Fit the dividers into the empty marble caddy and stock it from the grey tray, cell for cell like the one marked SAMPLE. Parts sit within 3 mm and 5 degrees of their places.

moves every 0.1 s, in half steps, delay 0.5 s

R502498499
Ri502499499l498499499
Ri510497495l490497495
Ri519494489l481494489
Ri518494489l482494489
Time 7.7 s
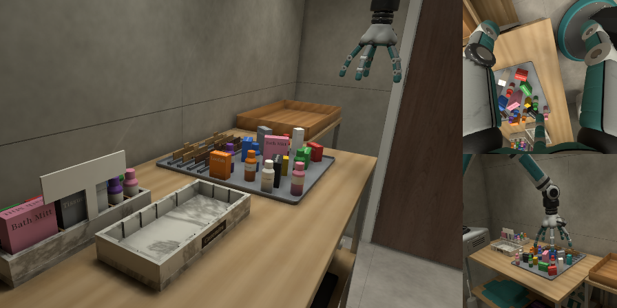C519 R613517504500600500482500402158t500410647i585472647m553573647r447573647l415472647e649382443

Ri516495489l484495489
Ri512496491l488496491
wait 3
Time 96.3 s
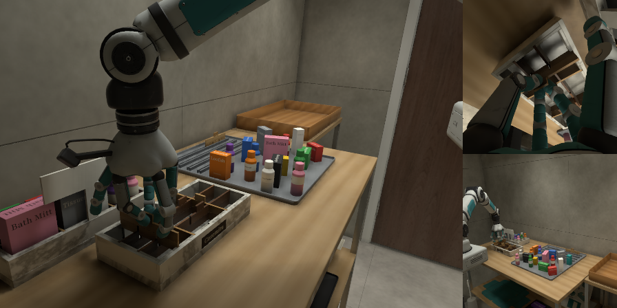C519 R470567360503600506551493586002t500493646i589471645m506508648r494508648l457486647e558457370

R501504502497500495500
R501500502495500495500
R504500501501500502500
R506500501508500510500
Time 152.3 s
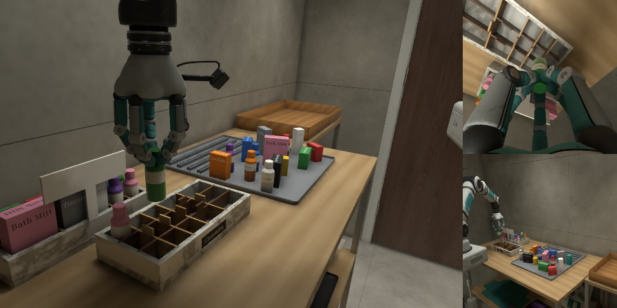C519 R471541360501600501422501437015t500485646i514495646m509513646r491513646l485495646e566443373

hold
R501500502
R504516501
R504536501
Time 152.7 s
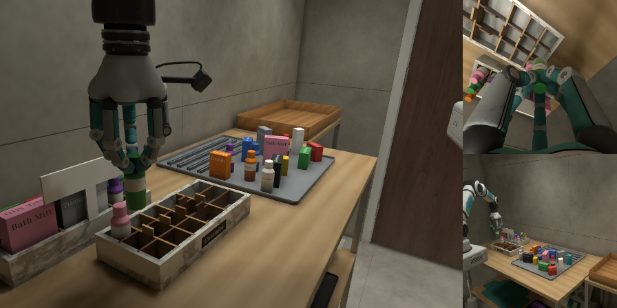C519 R468541355500600501422501438015t500485646i514495646m509513646r491513646l485495646e564447371

R504558501
R503574503
R503572503
R503560503
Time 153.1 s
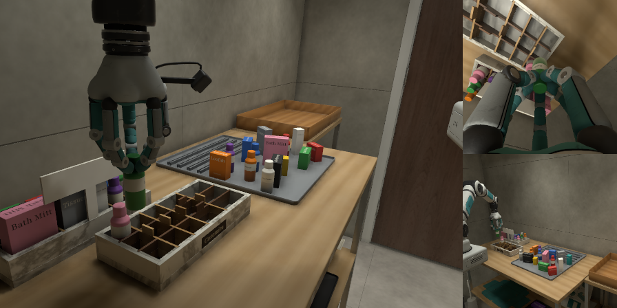C519 R467543356500600500422500438015t500485646i514495646m509513646r491513646l485495646e563448371

R504544501
R504530501
R504514501
R502502500
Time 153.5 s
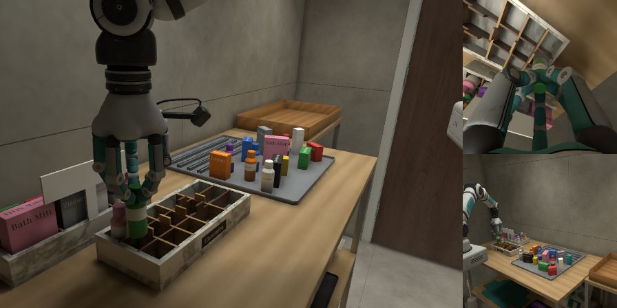C519 R467558356500600500422501438015t500485646i514495646m509513646r491513646l485495646e560454370

Ri479508485m486483486l522507485
hold
Rt500511494i484506489m489487490r510486490l517506489
Rt500504498i494502497m496495497r503495497l506502497
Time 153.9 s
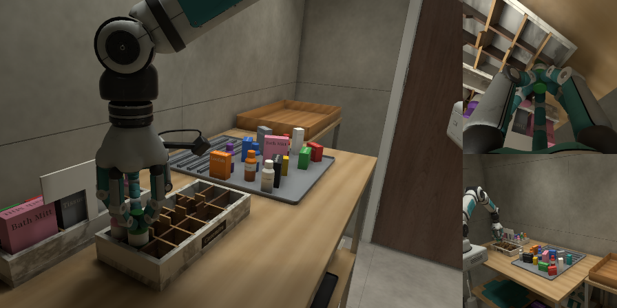C519 R468565356500600500422500438015t500485646i514495646m509513646r491513646l485495646e558457370

Rt500499500i500500501m501500500r500501500l499500500
Ri501500500
Rt500499500m500500499r500500499
Ri501500499m500501499r500500499l500500499
Rt500497500i502499500m501502500r498502500l497499500
Ri503499500m502503500r498503500l497499500
Rt500497499l497499500
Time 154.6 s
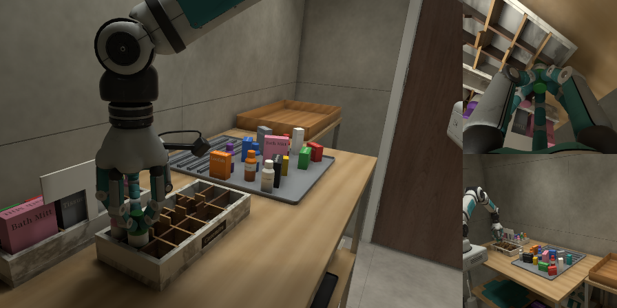C519 R468565356500600500422500438019t500483647i516495647m511514647r490515647l484495647e558457370

Rt500499500r499501500
Rt500499500i501500500
hold
hold
hold
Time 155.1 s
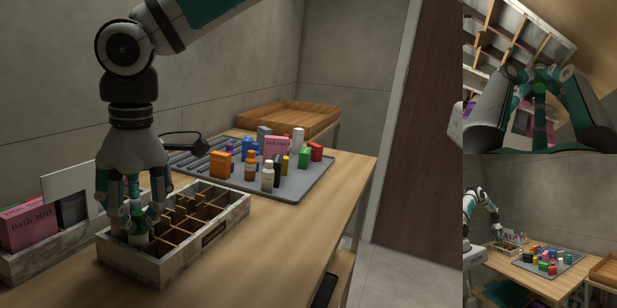C519 R468565356500600500422500438024t500480646i518494647m512516646r488517646l481494647e558457370

hold
R503496503
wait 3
R504482501t500497500i503499500m501502500r498502500l497499500
R504468501
R502456500m501502500
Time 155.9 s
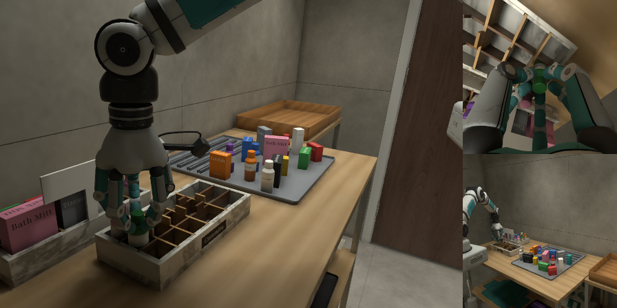C519 R468565356500600500422500438026t500479646i520494647m513517646r488517646l480494647e558457370

R505454505r499501501
R513458522
R527470546
R541482572498498500500
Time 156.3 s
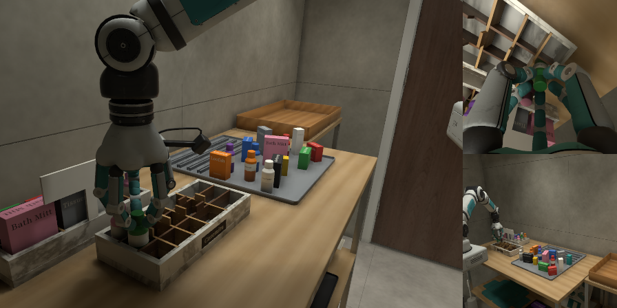C519 R468562356500600500422500438029t500477646i521493647m513518646r487518646l478493646e559455370

R551492591
R559498602500496500500
R560498604
R560498606500496498500
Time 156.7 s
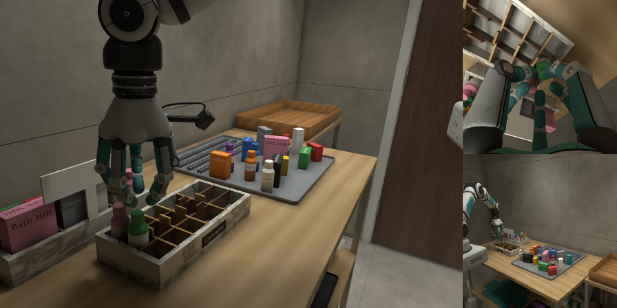C519 R470554361500600500422500438032t500476646i522493647m514519646r486520647l477493647e563448373

R560498606500496498500
R560498606502496500500
R562498607502496500500
R562498607500496500500
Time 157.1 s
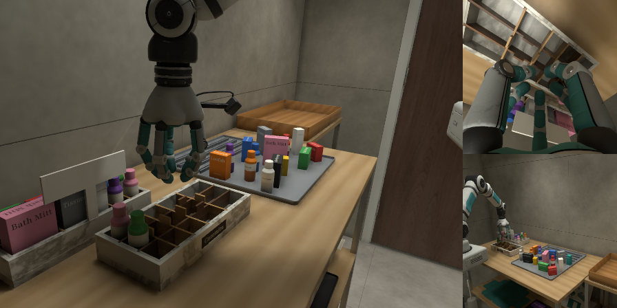C519 R482553382500600500423499436032t500476646i522493647m514519646r486519647l477493647e570438383

R560498606500496500500
R560498606
R560498604502496499500
R557498599
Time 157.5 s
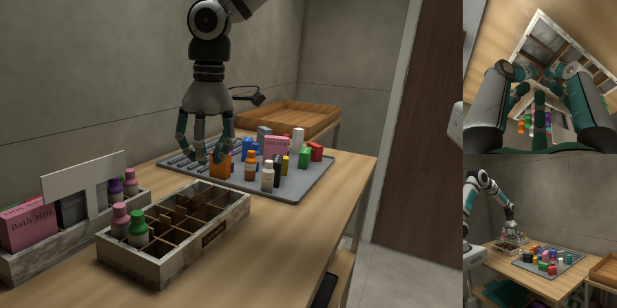C519 R495553405500600500425500433032t500476646i522493647m514519646r486519647l477493647e577431392

R551502591500498500500
R542510577500498500500
R535518558
R522526535
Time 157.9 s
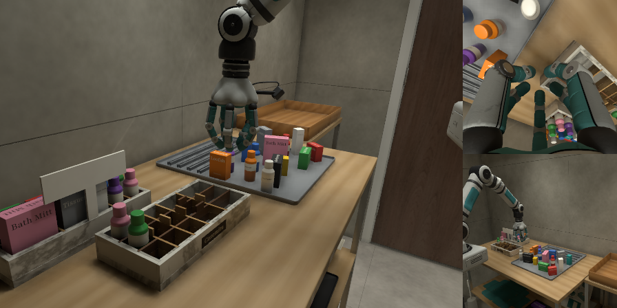C519 R507553428500600500427499431032t500476646i522493647m514519646r486519647l477493647e584428402

R510528517
R505516505
hold
hold
